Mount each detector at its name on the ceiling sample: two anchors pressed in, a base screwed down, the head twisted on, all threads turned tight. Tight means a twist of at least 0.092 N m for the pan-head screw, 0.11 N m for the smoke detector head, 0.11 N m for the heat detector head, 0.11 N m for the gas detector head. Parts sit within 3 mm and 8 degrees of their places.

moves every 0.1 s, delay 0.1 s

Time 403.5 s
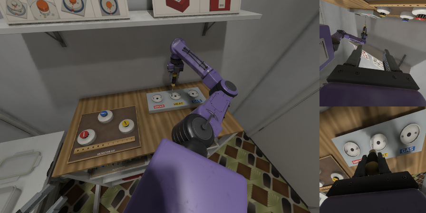C549 R524610408500600500600500503030e572579344 L416611255545506589411500545060e415579131 E438549

hold
hold
hold
R501502500500522500500
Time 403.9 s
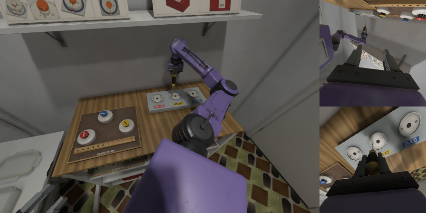C549 R524610408500600500599500490030e572578344 L416611255545506589411500545060e415579131 E438549

R502502499500543500500
R502502499500561500500
R502502499499566500500
R502502499499567500500
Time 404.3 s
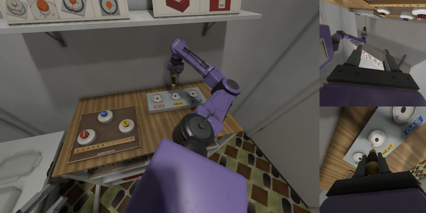C549 R524610408500600501585501447030e573577343 L416611255545506589411500545060e415579131 E438549

R501502499499567500500
R501502498499566500500
R501502498499566500500
R500502498499567500500
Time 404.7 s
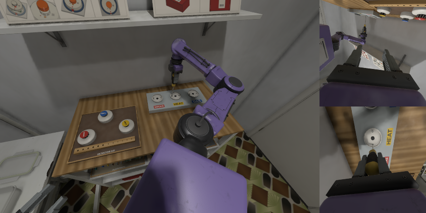C549 R525610408500600501524501403030e574573342 L416611255545506589411500545060e415579131 E438549

R500502498499567500500
R499502498499567500500
R499502498499566500500
R499502498499566500500e502492497
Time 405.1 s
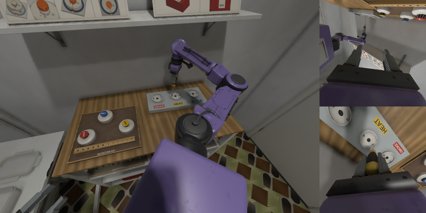C549 R525610407500600501451500413030e575569341 L416611255545506589411500545060e415579131 E438549

R498502499499567500500
R498502499499567500500
R498502499499567500500
R498502499500566500500
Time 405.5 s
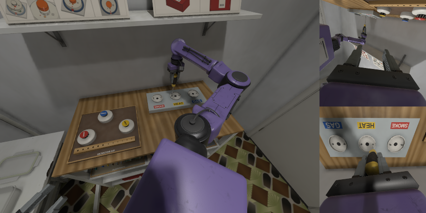C549 R524610406500600500404500471030e575566341 L416611255545506589411500545060e415579131 E438549

R498502500500566500500
R498502501499566500500
R498502502499567501500
R498502502499567500500
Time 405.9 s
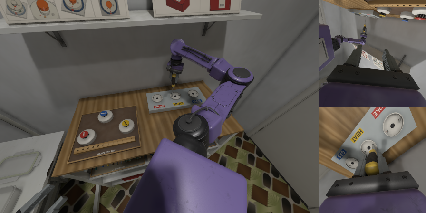C549 R524610406500600500411500545030e575562340 L416611255545506589411500545060e415579131 E438549

R498501501500562500500
R499500501
R500498500500511500500
R501498500500477500500
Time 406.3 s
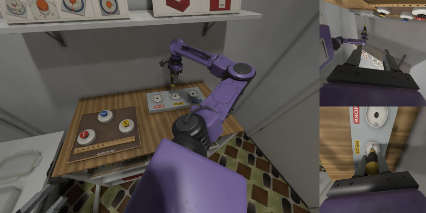C549 R523610407500600500453500588030e574557340 L416611255545506589411500545060e415579131 E438549

R501498499500452500500
R501499498500436500500
R502499498500431500500
R502499499500430500500
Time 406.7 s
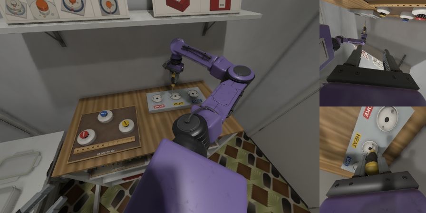C549 R523610406500600500415500553030e575560340 L416611255545506589411500545060e415579131 E438549

R502499500500430500500
R502500500500430500500
R502500500500430499500
R502500501500430499500
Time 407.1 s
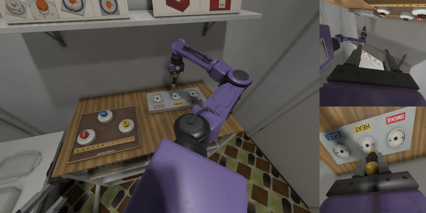C549 R524610406499600500403499475030e575564340 L416611255545506589411500545060e415579130 E438549

R502499501500429500500
R502500502500429500500
R501500502500429500500
R501500502501430500500
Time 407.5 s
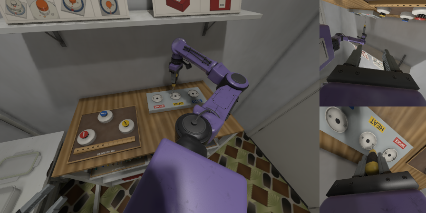C549 R525610407500600500452500412030e575568341 L416611255545506589411500545060e415579131 E438549

R500499502500430500500
R500499502500430500500
R499499502500430500500
R498500502501430500500e495514504
